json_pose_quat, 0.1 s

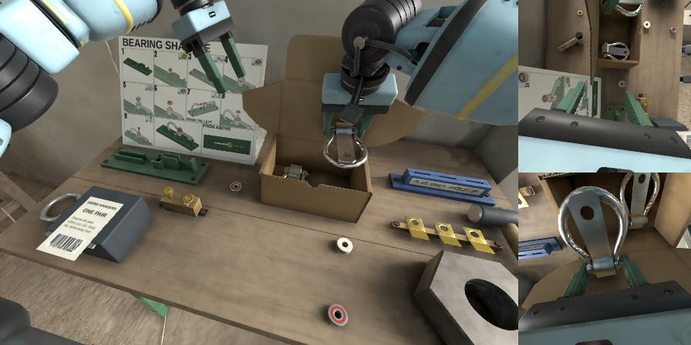R 650 -56 957, 32 -4 -95, -6 100 -6, 58. L 652 188 1040, -3 -42 -91, -98 17 -5, 69. Base. Head 14 44. Camera 224 20 1213, 70 17 -70, 24 -97 0
{"right": {"position": [0.650, -0.056, 0.957], "rotation": [0.161, -0.035, 0.986, -0.024], "gripper": 0.058}, "left": {"position": [0.652, 0.188, 1.040], "rotation": [0.146, 0.624, -0.751, 0.156], "gripper": 0.069}, "base": [0.000, 0.000, 0.000], "head": [0.246, 0.769]}

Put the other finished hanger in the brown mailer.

{"right": {"position": [0.651, -0.056, 0.958], "gripper": 0.048}, "left": {"position": [0.670, 0.188, 1.029], "rotation": [0.168, 0.667, -0.706, 0.171]}, "head": [0.244, 0.769]}
